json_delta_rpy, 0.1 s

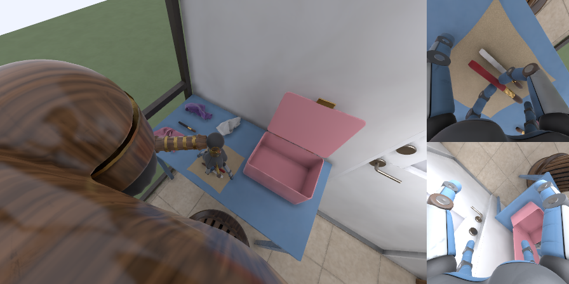R 604 -544 1288, 0 0 -100, 0 100 0, 195, tips 0 -110 179, 109 0 179, 0 109 179, -109 0 179. L 388 239 831, 0 0 -100, -100 1 0, 13, tips 0 16 162, 121 0 174, 0 -17 163, -121 0 174. Base. Head 35 58. Camera 91 38 1685, 43 31 -85, 57 -82 0

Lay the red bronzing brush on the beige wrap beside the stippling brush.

{"left": {"position": {"x": 0.3, "y": 0.0, "z": -5.5}, "rotation": {"roll": -0.1, "pitch": -0.1, "yaw": 0.1}, "grip": 0.00}}
